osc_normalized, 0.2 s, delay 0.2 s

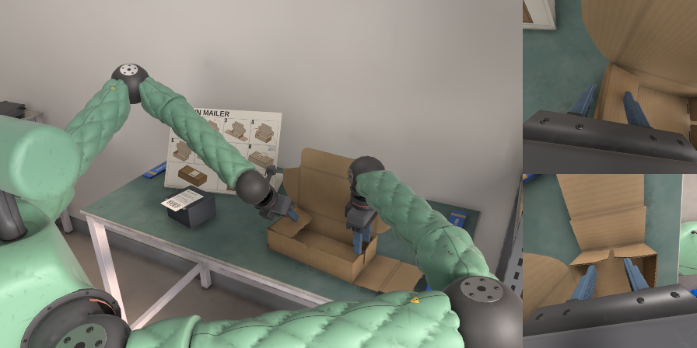R 778 -183 77, 4 1 -100, -96 -27 -4, 49. L 731 56 76, 66 10 -74, 22 -97 7, 50. Camera -15 -739 770, 57 69 -45, 76 -65 -4

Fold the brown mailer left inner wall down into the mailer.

[0.023, 0.022, -0.013, -0.004, 0.005, 0.001, 0.09, 0.022, 0.022, -0.017, -0.004, 0.005, 0.001, 0.01]
